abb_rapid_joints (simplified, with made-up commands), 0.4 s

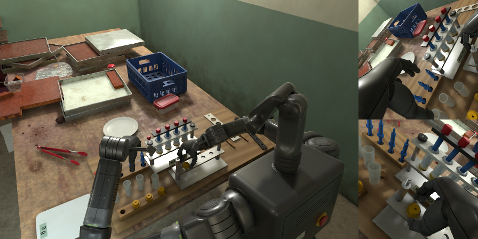R joints 83 17 -76 118 44 -89 82, 437 75 101, -9 20 -98, 96 26 -3, 40, tips 14 20 124, 24 75 126, 6 75 125, -10 40 66, -21 39 59. L joints 55 69 -14 121 86 -80 7, 468 292 230, 11 -7 -99, -82 55 -13, 83, tips 15 2 124, 23 -96 126, 6 -96 125, -10 -40 66, -21 -39 60. Torso joints 151. Base. Camera -122 467 886, 66 -42 -62, -53 -85 1
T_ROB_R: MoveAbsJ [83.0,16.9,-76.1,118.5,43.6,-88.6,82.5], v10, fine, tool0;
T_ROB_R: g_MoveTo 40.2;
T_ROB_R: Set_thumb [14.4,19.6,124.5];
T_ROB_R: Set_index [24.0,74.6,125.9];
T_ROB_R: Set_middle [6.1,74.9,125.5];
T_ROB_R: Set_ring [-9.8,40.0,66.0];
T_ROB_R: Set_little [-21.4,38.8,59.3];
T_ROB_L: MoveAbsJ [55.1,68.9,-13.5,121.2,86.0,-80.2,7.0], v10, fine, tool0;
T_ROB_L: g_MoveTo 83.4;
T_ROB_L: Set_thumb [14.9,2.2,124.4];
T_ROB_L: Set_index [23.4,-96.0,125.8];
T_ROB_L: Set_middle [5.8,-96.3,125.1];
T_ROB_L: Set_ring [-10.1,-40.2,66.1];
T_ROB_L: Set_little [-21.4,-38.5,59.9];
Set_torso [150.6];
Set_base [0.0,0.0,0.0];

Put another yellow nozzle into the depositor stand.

T_ROB_R: MoveAbsJ [88.5,22.2,-70.7,122.2,52.1,-89.6,77.3], v150, fine, tool0;
T_ROB_R: g_MoveTo 40.3;
T_ROB_R: Set_thumb [14.6,19.4,124.5];
T_ROB_R: Set_index [24.0,73.8,125.8];
T_ROB_R: Set_middle [6.1,74.9,125.4];
T_ROB_R: Set_ring [-9.8,39.9,66.1];
T_ROB_R: Set_little [-21.2,38.9,59.3];
T_ROB_L: MoveAbsJ [31.3,88.7,-7.1,131.6,78.9,-61.6,27.0], v300, fine, tool0;
T_ROB_L: g_MoveTo 48.8;
T_ROB_L: Set_thumb [14.9,-16.6,124.5];
T_ROB_L: Set_index [23.4,-78.4,125.6];
T_ROB_L: Set_middle [6.3,-77.8,125.2];
T_ROB_L: Set_ring [-10.1,-39.7,66.5];
T_ROB_L: Set_little [-21.8,-38.4,60.2];
Set_base [0.0,-0.1,0.0];
